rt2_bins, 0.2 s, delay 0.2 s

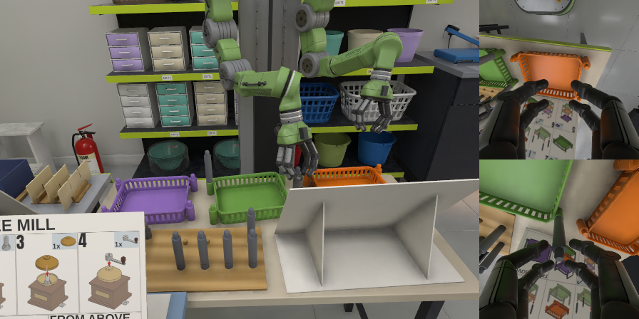R 535 8 143, 31 15 -94, -44 90 0, 31, tips 18 -24 146, 18 24 146, -18 16 144, -18 -16 144. L 357 271 194, 29 -19 -94, 0 98 -19, 34, tips 18 25 147, 18 -25 147, -18 -25 147, -18 25 147. Base. Camera 1258 -190 613, -87 3 -50, 5 100 -3

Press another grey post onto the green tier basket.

0 125 124 150 128 128 123 188 128 127 128 128 128 128 128 129 129 128 127 129 128 128 128 128 128 128 185 128 128 128 128 128 128 128 128 128 128 128 128 128 128 128
